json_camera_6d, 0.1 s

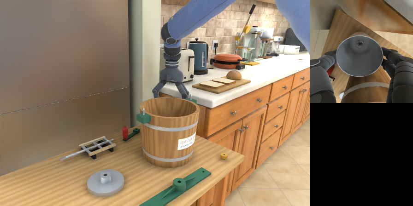R 74 4 1072, -1 94 33, 94 12 -32, 104, tips 0 -69 176, 15 57 178, -15 57 178. Base. Camera 513, 2 -94 -34
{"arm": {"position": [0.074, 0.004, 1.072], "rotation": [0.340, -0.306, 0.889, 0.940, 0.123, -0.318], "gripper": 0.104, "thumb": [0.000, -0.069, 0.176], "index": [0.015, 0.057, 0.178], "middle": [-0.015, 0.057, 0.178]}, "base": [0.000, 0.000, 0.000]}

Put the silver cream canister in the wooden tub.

{"arm": {"position": [0.074, -0.022, 1.063], "rotation": [0.340, -0.307, 0.889, 0.940, 0.124, -0.317], "gripper": 0.089, "thumb": [0.000, -0.052, 0.178], "index": [0.015, 0.043, 0.178], "middle": [-0.015, 0.043, 0.178]}, "base": [0.000, 0.000, 0.000]}
